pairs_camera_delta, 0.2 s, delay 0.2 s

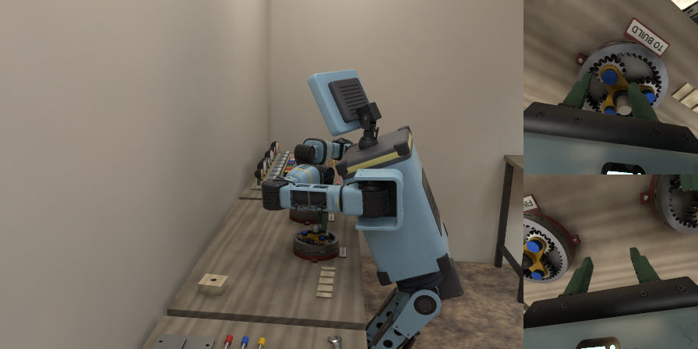R 183 110 2223, 1 97 26, -15 25 -95, 60. L 242 200 2070, 2 96 26, 14 26 -96, 60. Base. Camera 831, -1 -97 -26

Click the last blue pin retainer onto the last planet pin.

R: position x=+0 y=+0 z=+0 | L: position x=+1 y=-36 z=-72 rotation rx=-0.4 ry=-0.4 rz=-0.3 | base forward=+0 left=+0 turn_left=+0.0
